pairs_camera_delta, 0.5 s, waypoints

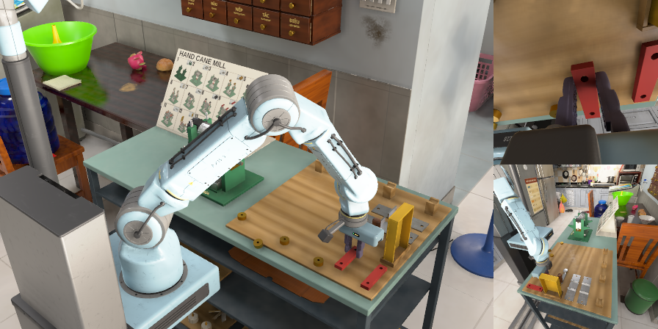R 261 212 1405, 3 86 52, 76 32 -57, 21. Base. Camera 955, -3 -86 -52

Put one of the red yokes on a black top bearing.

position x=-105 y=-137 z=+70 rotation rx=-0.1 ry=-0.2 rz=+0.0 grip=-21 | base forward=+0 left=+0 turn_left=+0.0
